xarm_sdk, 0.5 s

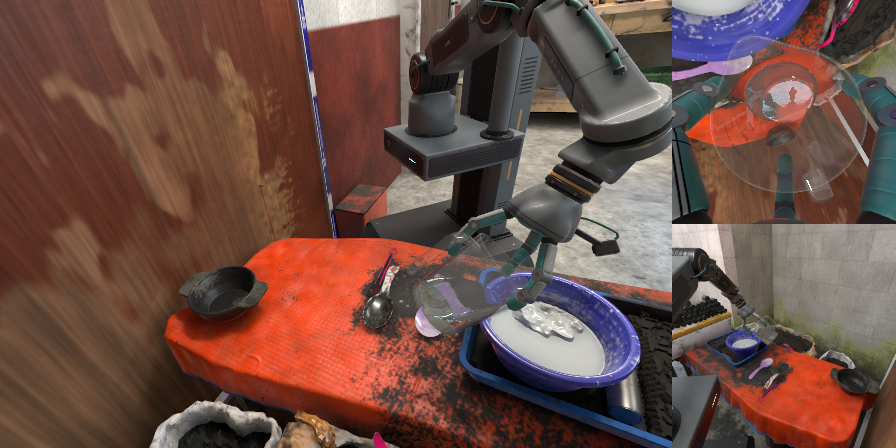R 296 615 664, 55 -7 -84, 80 33 50, 112, tips 0 -62 147, 57 33 147, -55 34 148. Camera 593 921 1024, -16 -83 -54, -96 26 -12
arm.set_servo_cartesian([295.6, 615.1, 663.7, 149.2, 13.6, 104.3])
arm.set_gripper_position(670)
arm.move_thumb(0.0, -61.5, 147.3)
arm.move_index(56.9, 32.8, 146.9)
arm.move_middle(-55.4, 33.5, 148.0)

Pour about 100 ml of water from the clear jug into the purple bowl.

arm.set_servo_cartesian([285.8, 617.7, 660.4, 138.8, 20.9, 100.6])
arm.set_gripper_position(582)
arm.move_thumb(0.0, -38.2, 146.4)
arm.move_index(17.0, 11.5, 142.9)
arm.move_middle(-16.3, 17.5, 144.0)
